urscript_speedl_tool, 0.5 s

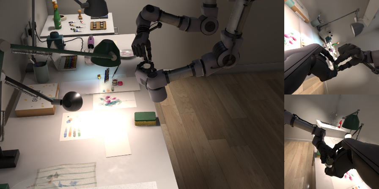R 18 673 1429, 24 89 -38, -43 -25 -86, 23, tips 15 20 124, 23 72 125, 5 43 74, -11 40 66, -27 38 59. L 21 692 1420, 31 -17 93, 92 -19 -34, 11, tips 15 -29 124, 22 -66 126, 5 -45 63, -12 -43 56, -28 -40 51. Base. Camera 870, -1 52 85, 100 1 0

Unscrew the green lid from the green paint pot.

speedl(in_tool([-0.001, -0.003, 0.000, -0.17, 0.01, 0.51]), a=5) # right
rq_move(194) # right
set_thumb([0.000, 0.000, 0.000]) # right
set_index([0.000, 0.000, 0.000]) # right
set_middle([0.000, 0.000, 0.000]) # right
set_ring([0.000, 0.000, 0.000]) # right
set_little([0.000, 0.000, 0.000]) # right
speedl(in_tool([-0.001, 0.001, -0.001, 0.58, 0.09, 0.31]), a=5) # left
rq_move(255) # left
set_thumb([0.000, 0.000, 0.000]) # left
set_index([0.000, 0.000, 0.000]) # left
set_middle([0.000, 0.000, 0.000]) # left
set_ring([0.000, 0.000, 0.000]) # left
set_little([0.000, 0.000, 0.000]) # left
set_base([0.000, 0.000, 0.000])
